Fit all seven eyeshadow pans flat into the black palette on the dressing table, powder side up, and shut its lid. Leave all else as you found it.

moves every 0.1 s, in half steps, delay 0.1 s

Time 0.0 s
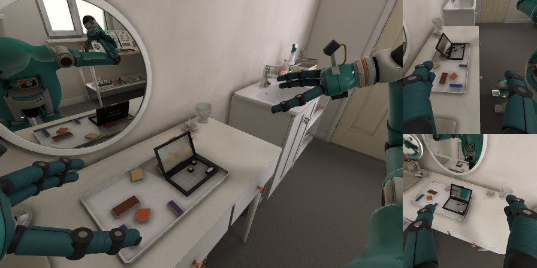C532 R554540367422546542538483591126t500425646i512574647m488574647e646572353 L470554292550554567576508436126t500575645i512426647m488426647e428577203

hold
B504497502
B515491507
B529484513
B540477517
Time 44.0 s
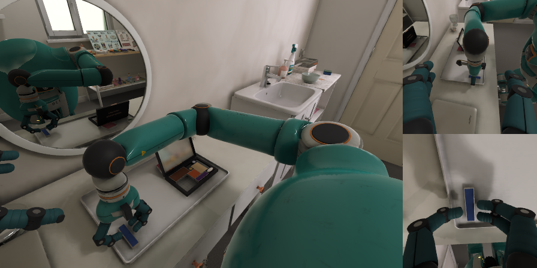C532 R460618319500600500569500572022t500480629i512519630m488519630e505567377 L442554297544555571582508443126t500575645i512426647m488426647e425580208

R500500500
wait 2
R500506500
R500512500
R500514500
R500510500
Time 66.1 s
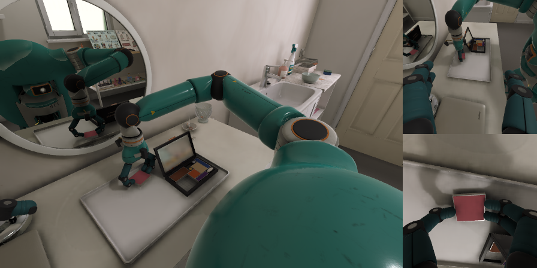C532 R454620369500600500549500587046t500468631i512531631m488531631e520548402 L432554300544555571582508443126t500575645i512426647m488426647e414580211

R502498501i500498499
R500496500t500504498
R498492499i500497500m500497499
R500490500t500506498i500495499m500495499
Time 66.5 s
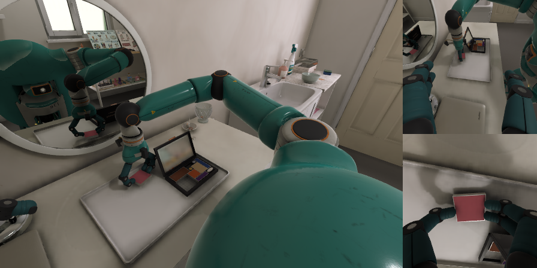C532 R454620370500600500549500587045t500468630i512531631m488531631e520547402 L432554300544555571582508443126t500575645i512426647m488426647e414580211

R499486502
R500482500
R499480492500496500500
R497480475500488500500
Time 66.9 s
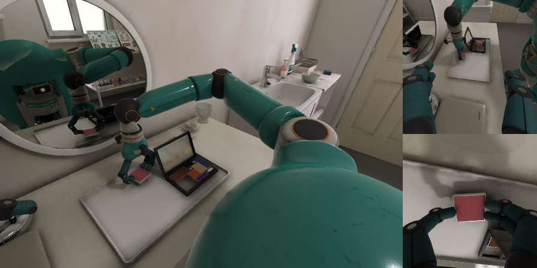C532 R454617370500600500549500587045t500468630i512531631m488531631e520546402 L432554300544555571582508443126t500575645i512426647m488426647e414580211

R499484456500480500500
R508488438500474500500
R533490435
R567490446500504500500e518482506
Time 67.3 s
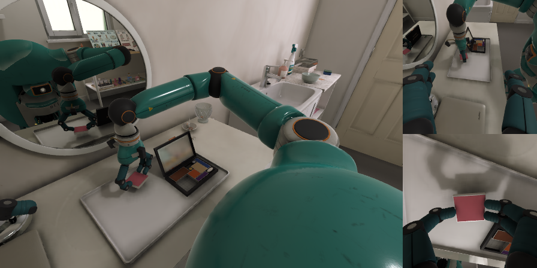C532 R455614359500600500535500594045t500468630i512531631m488531631e517545400 L432554300544555571582508443126t500575645i512426647m488426647e414580211

R593494471500524500500e547478521
R606500501500536500500
R608506524500540497500
R603508537500536497500
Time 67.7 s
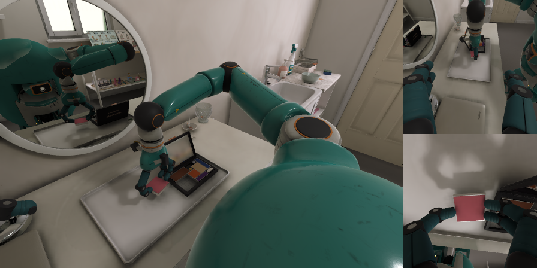C532 R475613354499600500552500586045t500468630i512531631m488531631e526541403 L432554300544554571582508443126t500575645i512426647m488426647e414579210

R588510540498528499500
R567512537498518499500
R547510531501510498500
R527508521501504498500
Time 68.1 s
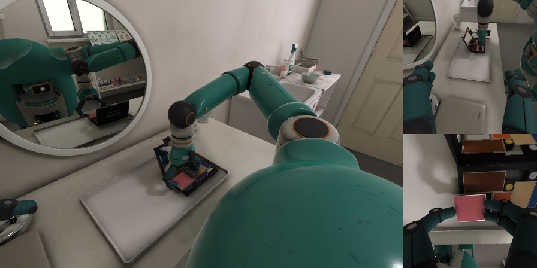C532 R492615362500600500566501575045t500468630i512531631m488531631e546541409 L432554300544554571582508443126t500575645i512426647m488426647e414579211

R513504510
R505504504
hold
R500502500
